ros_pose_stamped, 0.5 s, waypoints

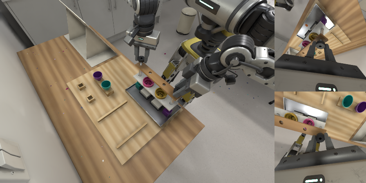R 407 21 1023, 0 0 -100, 68 -74 0, 28. L 363 215 1014, 25 -28 -93, 74 67 0, 29. Base. Camera 627 380 1398, -28 -49 -83, -89 46 3
right_pose: {position: {x: 0.4068, y: 0.0209, z: 1.0229}, orientation: {x: -0.932, y: -0.362, z: 0.001, w: 0.001}}
right_gripper: {position: 0.0277}
left_pose: {position: {x: 0.3631, y: 0.2150, z: 1.0137}, orientation: {x: 0.396, y: 0.898, z: -0.079, w: 0.175}}
left_gripper: {position: 0.0289}
base: {forward: 0.0000, left: 0.0000, turn_left: 0.000}

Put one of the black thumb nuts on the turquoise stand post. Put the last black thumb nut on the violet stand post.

right_pose: {position: {x: 0.4070, y: 0.0201, z: 1.0036}, orientation: {x: -0.932, y: -0.363, z: 0.000, w: 0.001}}
right_gripper: {position: 0.0248}
left_pose: {position: {x: 0.3629, y: 0.2151, z: 1.0087}, orientation: {x: 0.397, y: 0.898, z: -0.076, w: 0.175}}
left_gripper: {position: 0.0241}
